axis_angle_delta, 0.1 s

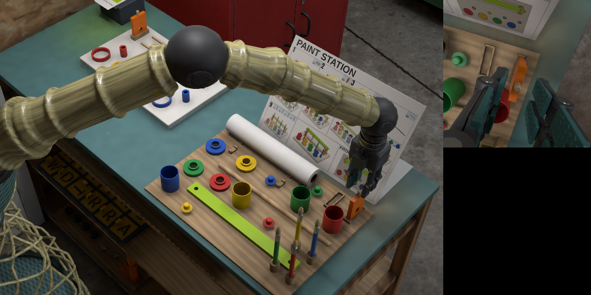R 797 -690 141, 0 0 -100, 8 -100 0, 32. Base. Camera -153 -1259 1407, 44 51 -73, 76 -65 0

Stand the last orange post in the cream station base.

position: 0.0 0.0 -3.1; rotation: 0.14 -0.98 -0.14 0.1
base: 0.0 0.0 0.0
